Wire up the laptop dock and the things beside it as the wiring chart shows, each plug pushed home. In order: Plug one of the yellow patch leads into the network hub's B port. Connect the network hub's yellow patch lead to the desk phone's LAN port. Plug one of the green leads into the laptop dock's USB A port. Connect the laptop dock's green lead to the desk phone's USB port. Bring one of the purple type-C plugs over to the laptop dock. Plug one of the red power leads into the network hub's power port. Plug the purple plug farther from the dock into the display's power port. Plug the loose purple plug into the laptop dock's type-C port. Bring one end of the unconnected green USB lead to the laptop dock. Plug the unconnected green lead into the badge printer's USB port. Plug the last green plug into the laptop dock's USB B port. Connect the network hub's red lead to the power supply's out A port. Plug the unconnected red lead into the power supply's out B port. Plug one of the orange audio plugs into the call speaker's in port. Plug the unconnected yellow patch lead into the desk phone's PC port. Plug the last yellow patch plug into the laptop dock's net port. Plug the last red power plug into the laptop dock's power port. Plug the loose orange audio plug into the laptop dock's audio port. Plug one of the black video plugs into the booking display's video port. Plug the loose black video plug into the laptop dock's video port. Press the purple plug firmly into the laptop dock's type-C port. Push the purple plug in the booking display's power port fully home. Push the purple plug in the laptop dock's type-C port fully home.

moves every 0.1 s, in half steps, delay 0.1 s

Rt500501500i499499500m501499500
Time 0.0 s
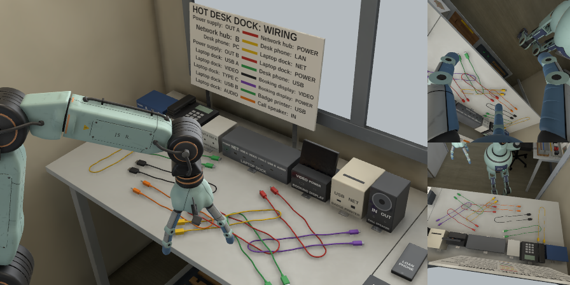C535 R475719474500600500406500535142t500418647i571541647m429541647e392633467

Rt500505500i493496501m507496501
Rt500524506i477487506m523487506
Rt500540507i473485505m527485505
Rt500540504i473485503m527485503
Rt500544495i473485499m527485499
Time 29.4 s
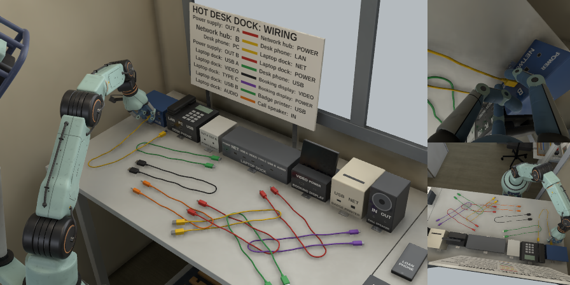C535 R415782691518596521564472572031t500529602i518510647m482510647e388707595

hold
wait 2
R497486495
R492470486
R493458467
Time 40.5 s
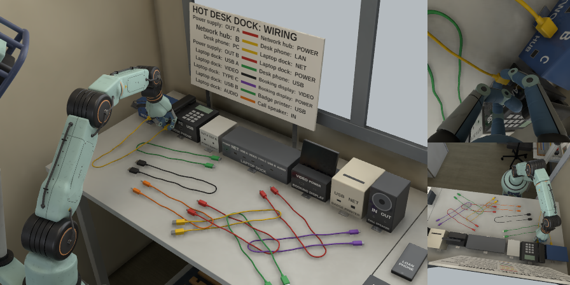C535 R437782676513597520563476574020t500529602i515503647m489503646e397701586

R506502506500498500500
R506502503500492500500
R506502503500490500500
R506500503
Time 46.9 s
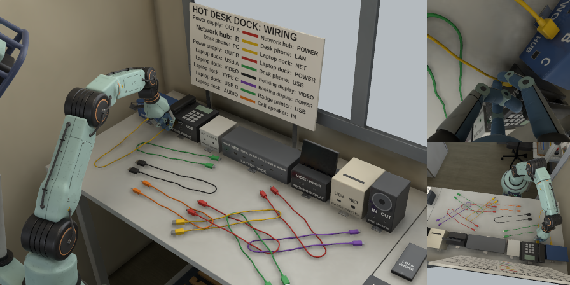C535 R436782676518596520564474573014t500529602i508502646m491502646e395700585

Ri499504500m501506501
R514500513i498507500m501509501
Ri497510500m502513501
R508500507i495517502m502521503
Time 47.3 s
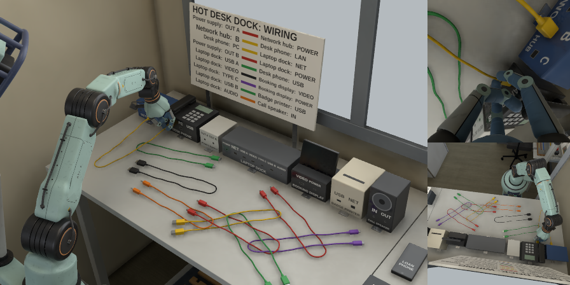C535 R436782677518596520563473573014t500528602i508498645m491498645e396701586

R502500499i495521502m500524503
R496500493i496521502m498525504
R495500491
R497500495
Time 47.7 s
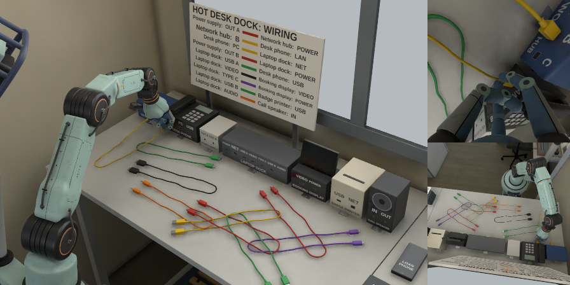C535 R435782675518596520563473573017t500529602i508506647m491506647e395699584

R501498497
Ri498487497m502488498
Ri498479495m503480496
Ri496475492m504476493
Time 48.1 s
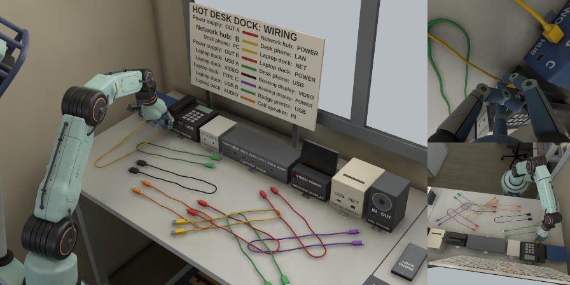C535 R434782674518596520563473572022t500528602i508511648m490512648e394698583

Ri497494498m502496499
Ri498506501m501507501
Ri502512502m499511502
Ri508513501m491513501
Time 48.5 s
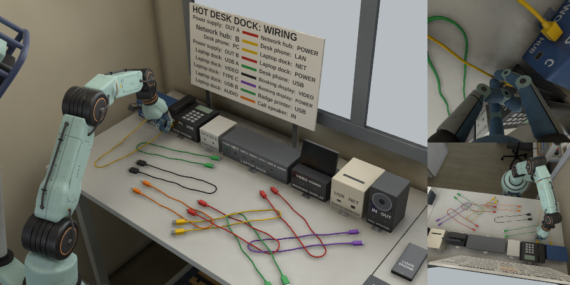C535 R434782674518596520563473572015t500529602i508496645m491497645e394698583

Ri510512501m491510501
hold
hold
hold
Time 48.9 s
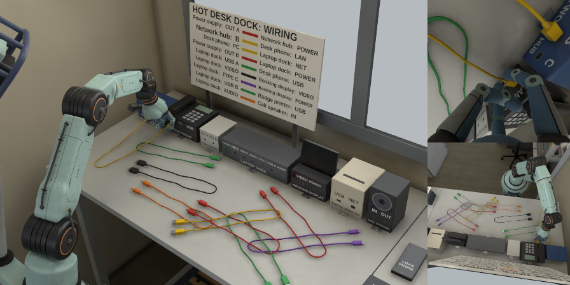C535 R435782674519596520563472572028t500529602i517509647m483509647e394698583

Rm499501500
hold
hold
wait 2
R495484496
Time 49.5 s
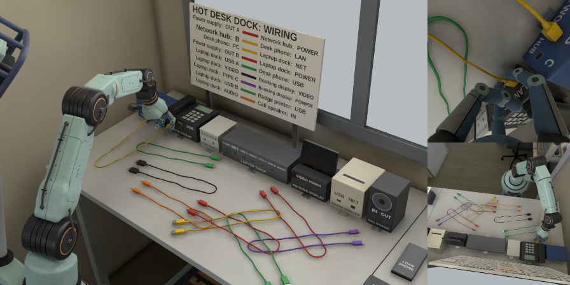C535 R434782674519596520563472572031t500528602i519510647m482510647e394698583

R492466486500502500500
R492450463500506500500
R500442440499512503500
R529456430496528505500
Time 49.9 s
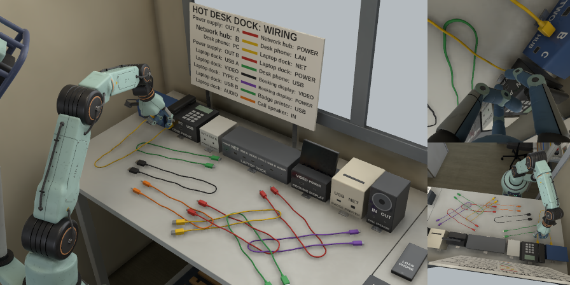C535 R433774668519596520566472570031t500529602i519510647m482510647e393694578

R558476429494544506500
R571490435493556508500
R570494441494562510500
R571498443496564509500
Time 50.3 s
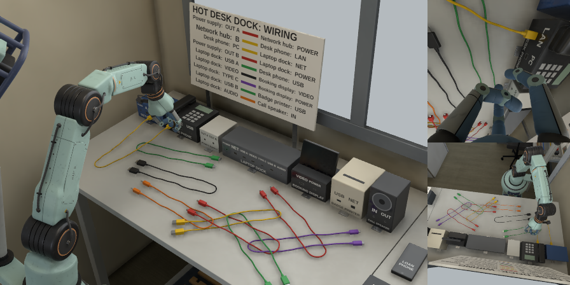C535 R445769653519598510587479544031t500528602i519510647m482510647e394690571

R570502441496564509500
R568506442496566509500
R570510441498564508500
R570518441501558509500
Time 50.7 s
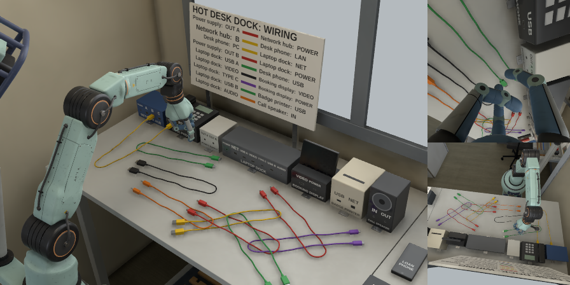C535 R460769640514599500599486497031t500529602i519510647m482510647e400692571

R571530440502552508500
R559544450500536504500
R543554463499522503500
R526546478
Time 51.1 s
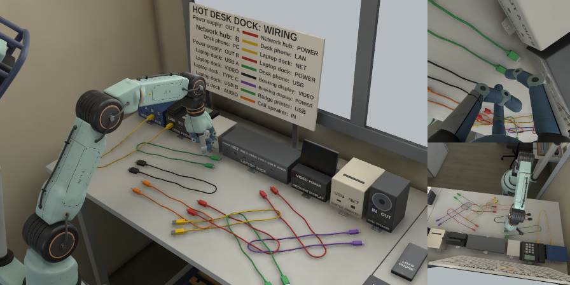C535 R474777628508600497593492464031t500528602i519510647m482510647e408695570

R511530491
R502514496
hold
hold
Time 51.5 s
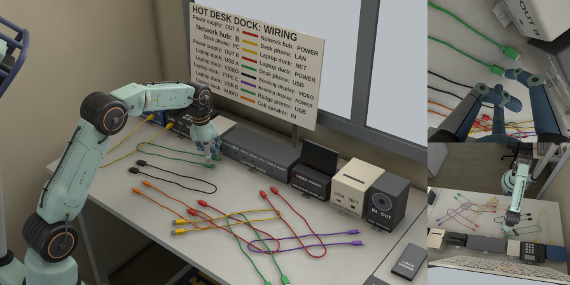C535 R476783625508600497592492462031t500529602i519510647m482510647e410697571

hold
hold
R498502501
R495504503500502500500
R494506506
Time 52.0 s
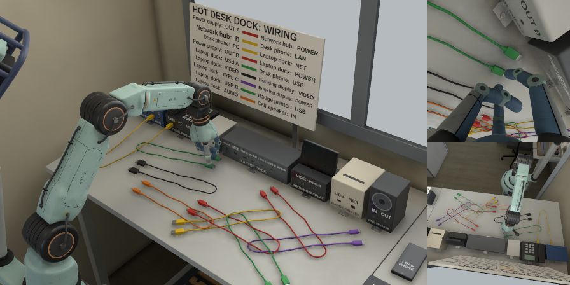C535 R476783626508600497592492461031t500529602i519510647m482510647e410697571

R494506506
R493506504500502500500
R493506504
R493506504502502499500
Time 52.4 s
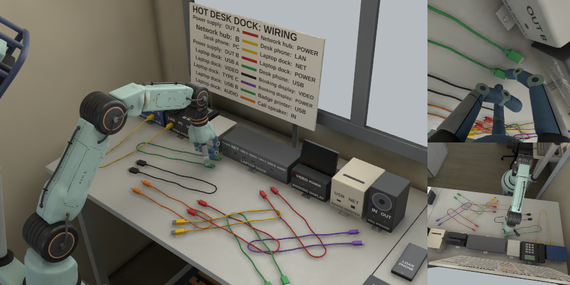C535 R474784627508600496591492460031t500528602i519510647m482510647e410697571

R493508504
R493508504
R493506504500502500500
R495506503
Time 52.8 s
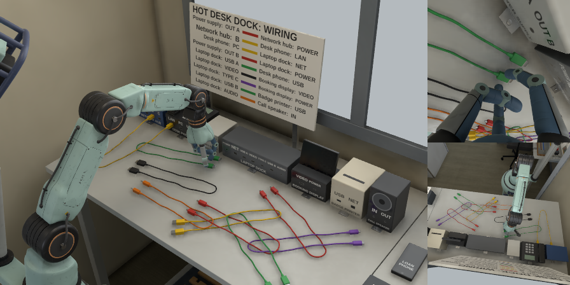C535 R473786628508600497591492459031t500529602i519510647m482510647e409697571

R498508501
R500512500
R500512500
R500512500
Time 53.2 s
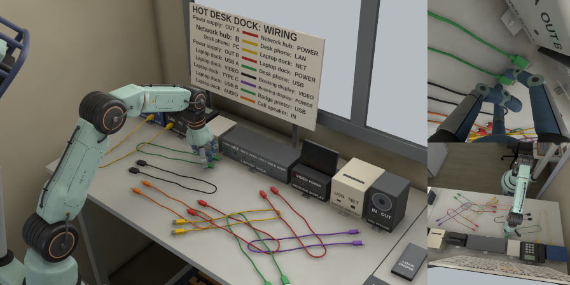C535 R472788628508600497591491458031t500528602i519510647m482510647e409697572

R500510500
R500510500
R500500500
Ri499501499
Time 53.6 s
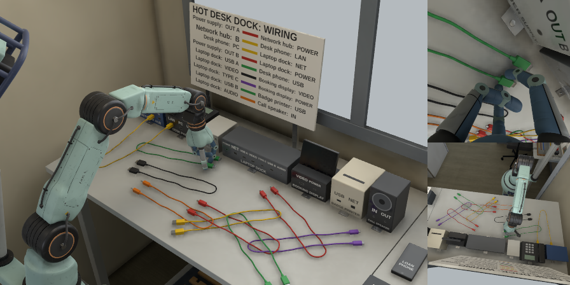C535 R472789628508600497591491459031t500529602i519510647m482510646e410698572

hold
hold
Ri500500501
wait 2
R500498500
Rm500499500
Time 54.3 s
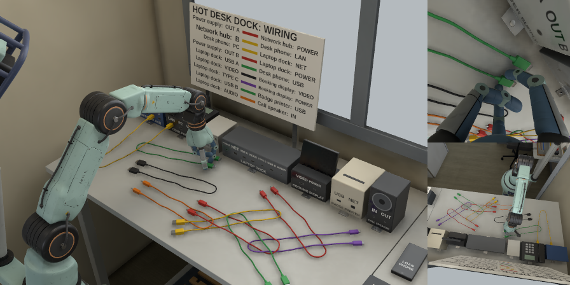C535 R472789628508600497591491459031t500529602i518511647m482511647e410698572

hold
Rm500500499
Rm500501500
hold
Ri492495499m508496500
Ri492495500m508495500
hold
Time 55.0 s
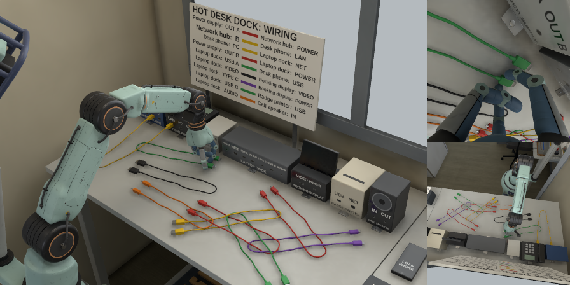C535 R472789628508600497591491459029t500529602i516510647m483510647e410697572

Ri492495498m509495498
Ri488494496m513494496
Ri485494494m517494494
Ri481495492m520495492
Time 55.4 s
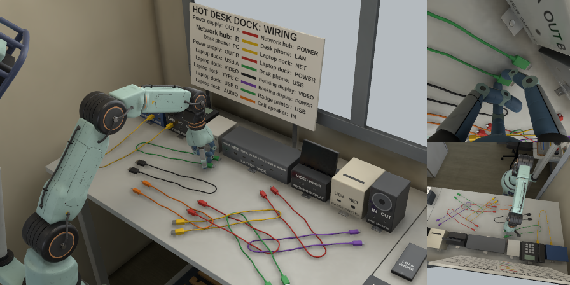C535 R472788628508600497591491459023t500528602i514505648m486506648e410697572

Ri479496489m523496489
Ri476498487m524498487
hold
hold
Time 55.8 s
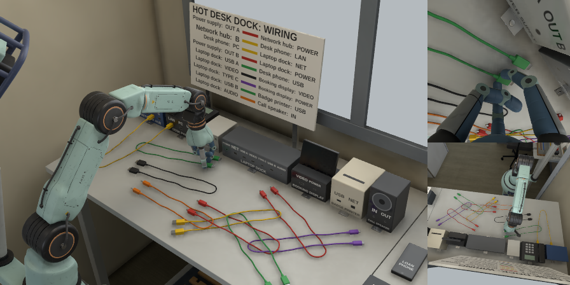C535 R472789628508600497591491459022t500528602i514505648m487505648e410697572

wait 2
R500484500
R501464497500498500500
R501436486500492500500
R502420471500484500500
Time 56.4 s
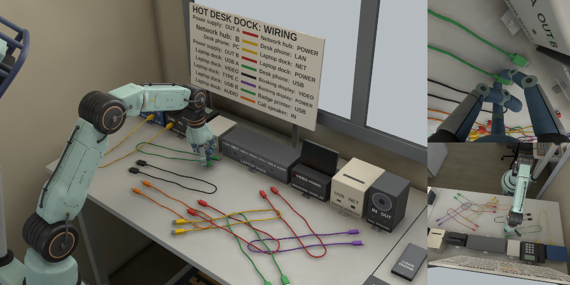C535 R472785628508600497591491459022t500528602i514505648m487505648e409696571

R506432450500462500500
R514460432498442501500
R527480427497430499500
R539492431497424499500
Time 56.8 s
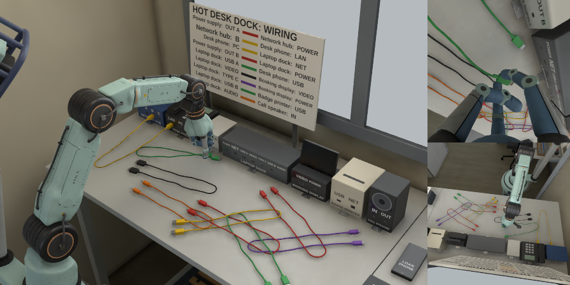C535 R474771617509600499599491485022t500529602i514505648m487505648e404689563

R552496446498422501500
R563496461498422501500
R574500480497426499500
R582504498499432498500
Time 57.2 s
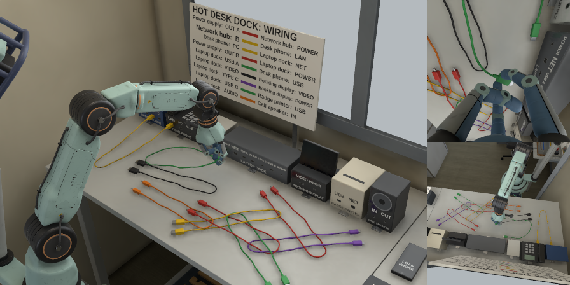C535 R485770605508600504590492543022t500528602i514505648m487505648e407689559

R581508513500448500500
R572512521500470500500
R551510519499486498500
R529506513
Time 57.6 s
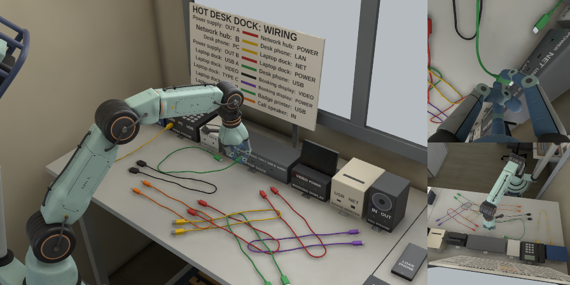C535 R502771607505600506567492574022t500528602i514505648m487505648e422701563

R513502506
hold
hold
hold
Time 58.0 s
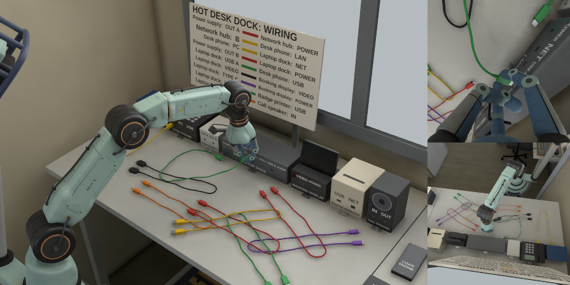C535 R506772609506600506566492575022t500529602i514505648m487505648e426705565

hold
hold
hold
R492506507
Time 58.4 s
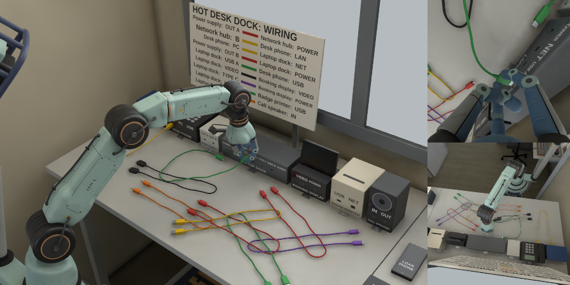C535 R506772609506600506566491575022t500528602i514505648m487505648e426705565

R485514514
R479520519503502501500
R477526525
R479530528
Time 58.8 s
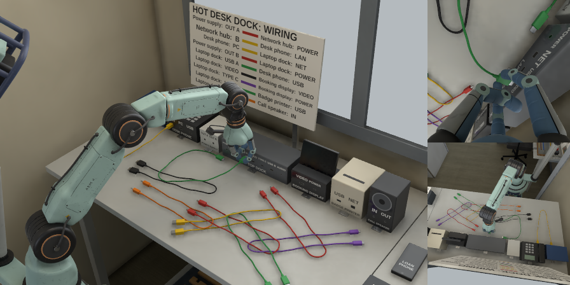C535 R503775611506600507566491574022t500529602i514505648m487505648e424704565

R486530527503502501500
R495522519
R500514512
hold
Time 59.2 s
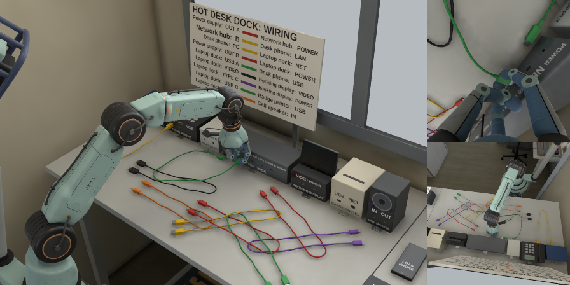C535 R500781617506600508567490573022t500528602i514505648m487505648e423705567

hold
hold
hold
hold
R503500501503498498500
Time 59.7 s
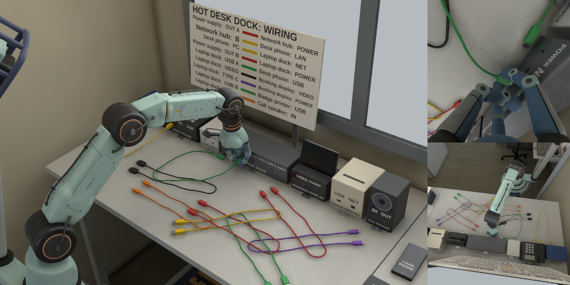C535 R500781617506599508567490573022t500529602i514505648m487505648e424705568

R504500500506496494500
R504500502504496495500
R505500504
R505502504
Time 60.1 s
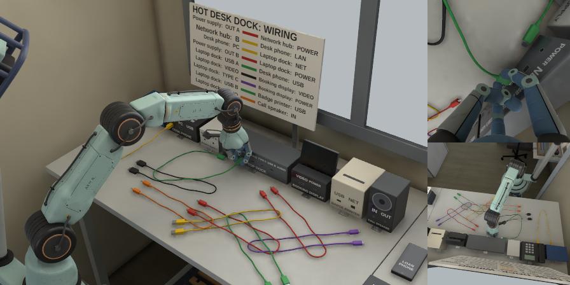C535 R501781618508599511565486575022t500528602i514505648m487505648e423704567

R506500506
R500500500i494503498m505503498
Ri490505497m507504497
R499500498i487507496m510505496
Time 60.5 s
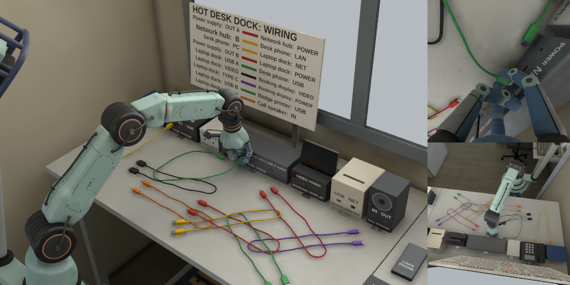C535 R501782618508599511565486575023t500529602i515505648m486505648e423705567

Ri483506494m514504494
Ri481505493m517503493
Ri478503491m521501491
hold
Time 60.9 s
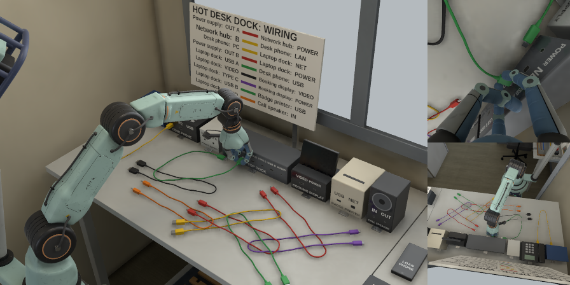C535 R501781618508599511565486575024t500529602i513508648m486508648e423704567

R499500498
R496500498
R495496499497504502500i496497499m505496499
R495494499491506505500i494493497m509492497
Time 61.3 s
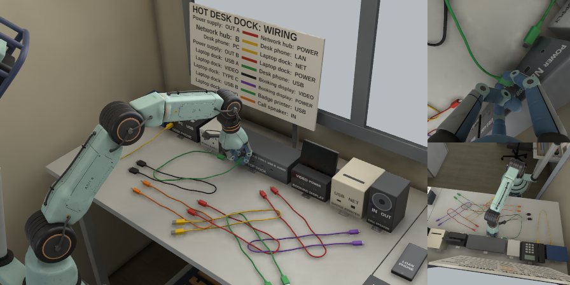C535 R500781617508599511565486574025t500528602i513510648m486510648e422703567

R493494500491506505500i491490494m513488494
R497496502i487491492m517490492
R502498503i483494491m519494491
R506500506i479499490m520501490
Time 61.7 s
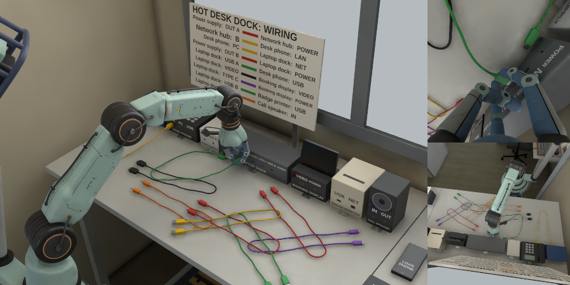C535 R500780617506600506568491573021t500529602i515501647m488500647e423705568

R504500507
R504502507
R505500504
R505500504
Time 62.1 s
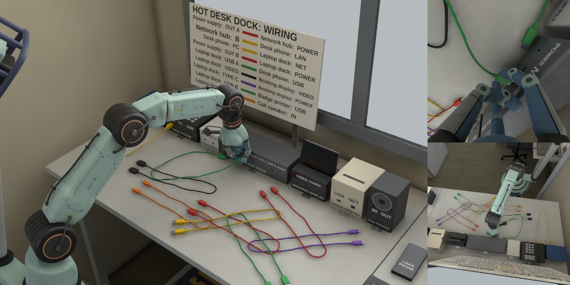C535 R501780619506600506568491573021t500528602i515503647m487502647e424707569

R503500505
R502500503
hold
Ri494504499m503505500
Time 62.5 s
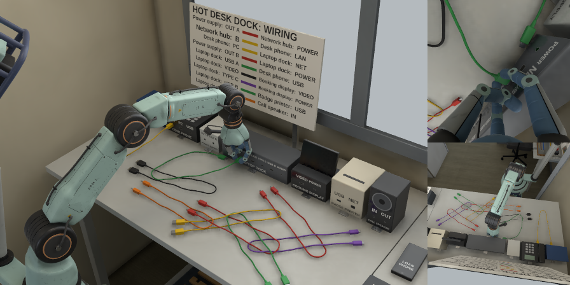C535 R501780619506600506568492573021t500528602i515503647m487502647e425708569

Ri491507499m505509500
Ri487509497m508513499
R503500501502500499500i483509495m512513497
R504502502505500497500i481506493m516509494
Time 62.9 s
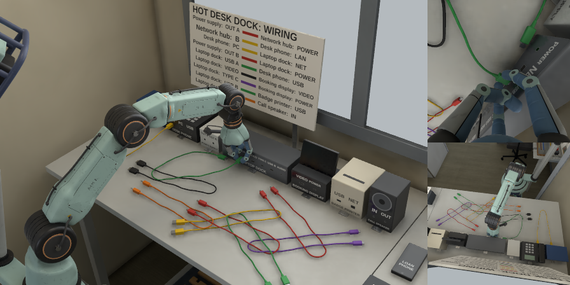C535 R501780619506600507568491573023t500529602i511510648m487511648e425708569

R502500503506500494500i483500492m517499492
R504500502506498494500
R506500503506492494500
R507502500506486494500
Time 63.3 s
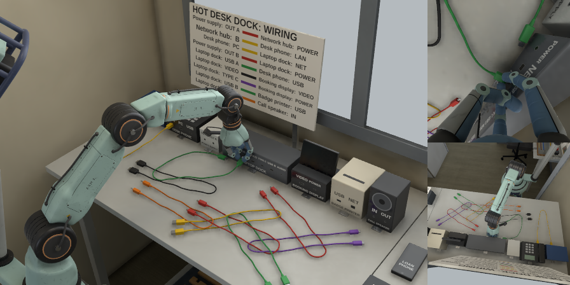C535 R502780619509599511567486573024t500529602i510509647m487513648e424705568

R508502502507484496500
R508500502507488496500
R504500502506500494500
R499500503506510494500i499496499
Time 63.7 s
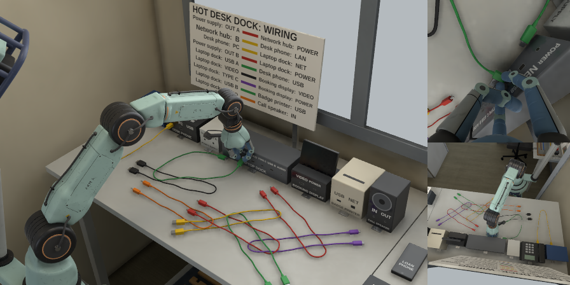C535 R503781620510598516560481578023t500529602i511508647m487511648e423704567

R499502503506514494500i499494498
R499500503505516497500i497493497
R498500504503516498500i492497496
R498500504502516499500i486502494
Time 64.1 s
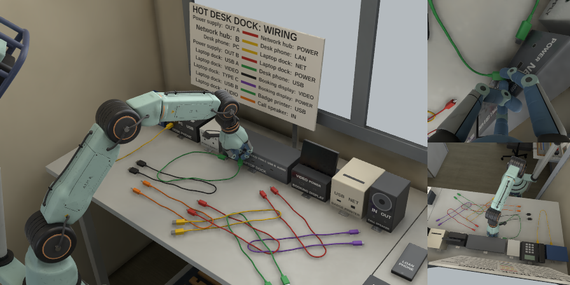C535 R503781620515597518567477570023t500528602i516501647m496514645e420701566

R498500504500516500500i482507494
R498500504500512500500
R500500500500500500500
R503500498500488500500i498507501
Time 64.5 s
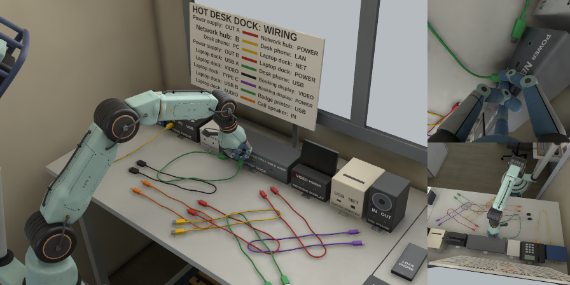C535 R502781621517597517574476563022t500528602i510502646m493517647e419700566

R503500498500484500500i499510502
R503500498500484500500i499513502
R504500500500484500500i494514500
R504502500500482500500i488510497
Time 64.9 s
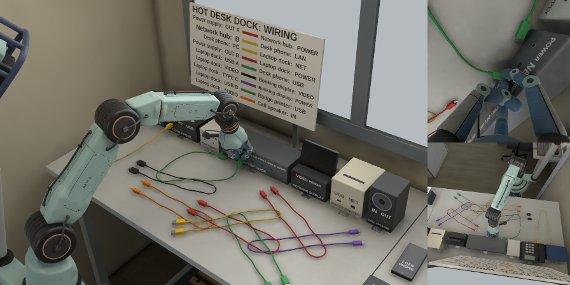C535 R502781620515597519566476571024t500529602i514511649m497514644e420701565

R505502497500482500500i492498497m505499497
R504500500500488500500i491491495
R501500502498500501500i495489496
R499502503498512501500i497493498
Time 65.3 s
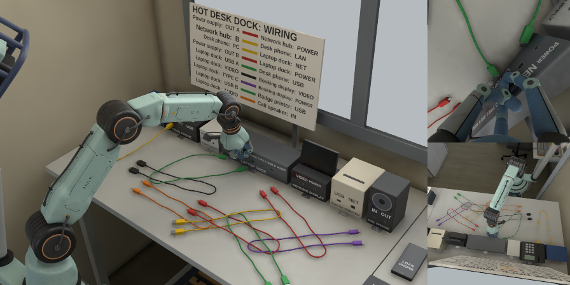C535 R503781620514597520559476577020t500528602i511510648m500511642e421701565

R499502503500512500500i498497499
Ri498500500
R500500500
Ri498500499
Ri511508499m486508502
